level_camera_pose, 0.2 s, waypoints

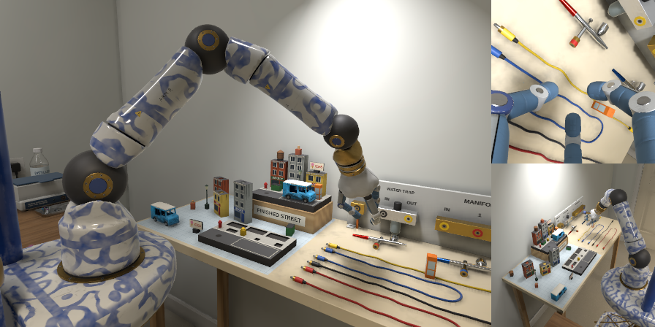R 311 268 733, 43 84 32, 85 -26 -45, 35, tips 0 -26 146, 22 12 146, -22 13 147. Base. Camera 1206, 0 19 98, 100 -1 0
R578567433543584532585474455035t500500500i500500500m500500500 B500500500

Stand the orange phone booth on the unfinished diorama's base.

R582568432550583526576472442035
